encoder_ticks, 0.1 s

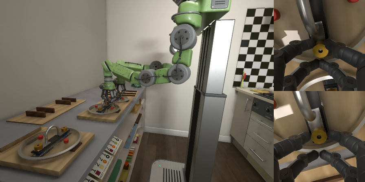R joints -2 -6 91 12 40 -119 56, 542 -179 62, 0 0 -100, 97 -23 0, 23, tips 16 -20 145, 18 19 145, -18 7 145, -18 -9 145. L joints -16 2 65 40 52 -136 -126, 537 67 59, -1 0 -100, 97 -23 -1, 12, tips 19 13 145, 18 -15 145, -18 -4 146, -18 5 145. Torso joints 695. Base. Camera 161 905 344, 20 -96 -22, -98 -21 3
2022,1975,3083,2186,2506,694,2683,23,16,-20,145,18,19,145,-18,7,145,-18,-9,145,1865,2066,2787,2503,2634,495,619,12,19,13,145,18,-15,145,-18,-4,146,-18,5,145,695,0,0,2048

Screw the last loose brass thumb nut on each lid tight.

2023,1974,3084,2186,2506,694,2682,34,18,-25,146,18,24,146,-18,21,147,-18,-21,146,1860,2062,2785,2512,2631,499,606,0,16,-14,129,28,27,114,-18,37,111,-18,-37,112,696,0,0,2048
